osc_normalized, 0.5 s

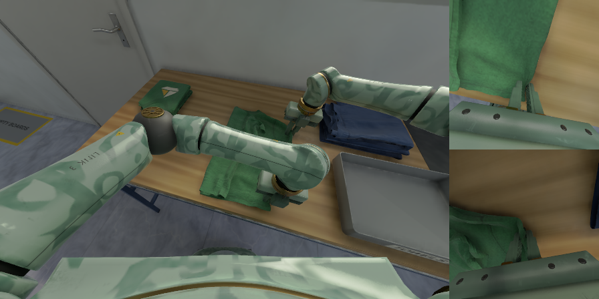R 561 -261 15, 3 9 -100, -28 -96 -10, 12. L 298 -133 14, 1 6 -100, -28 -96 -6, 11. Base. Head 0 55. Camera 159 0 469, 57 0 -82, 0 -100 0

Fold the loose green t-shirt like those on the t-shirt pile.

[0.006, 0.033, -0.004, 0.016, 0.002, -0.001, 0.85, 0.008, 0.027, -0.006, 0.026, -0.013, -0.002, 0.87, 0.000, 0.000, 0.000, 0.000, 0.000]
